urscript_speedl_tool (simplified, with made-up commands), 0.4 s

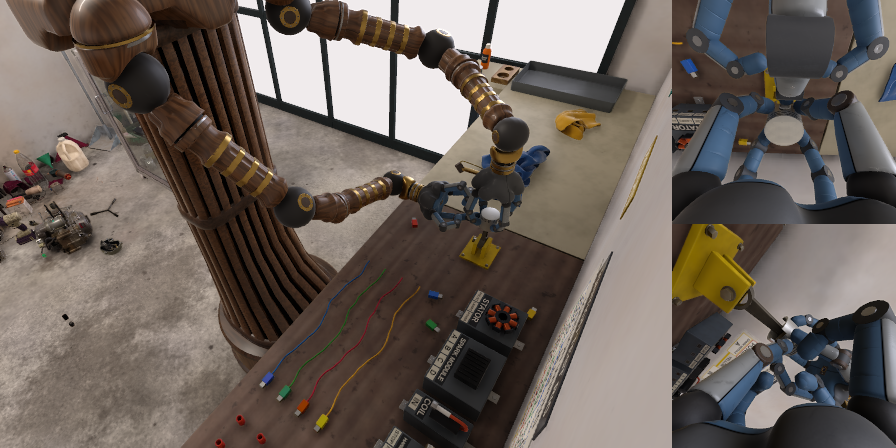R 345 872 856, 80 1 -60, 1 -100 -1, 10, tips 0 5 175, 34 0 132, 0 34 132, -34 0 132. L 375 858 831, 0 100 -1, -17 1 98, 46, tips 0 32 177, 32 0 178, 0 -34 178, -34 -1 178. Base. Camera 1016, -6 71 70, 100 8 0

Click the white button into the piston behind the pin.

right: speedl(in_tool([0.000, -0.001, 0.024, 0.00, 0.00, 0.00]), a=5)
right: rq_move(231)
right: set_thumb([0.000, -0.008, 0.004])
right: set_index([0.000, 0.000, 0.000])
right: set_middle([0.000, 0.000, 0.000])
right: set_ring([0.000, 0.000, 0.000])
left: speedl(in_tool([-0.001, 0.001, 0.001, 0.00, 0.00, 0.00]), a=5)
left: rq_move(214)
left: set_thumb([0.000, 0.000, 0.000])
left: set_index([0.000, 0.000, 0.000])
left: set_middle([0.000, 0.000, 0.000])
left: set_ring([0.000, 0.000, 0.000])
set_base([0.000, 0.000, 0.000])
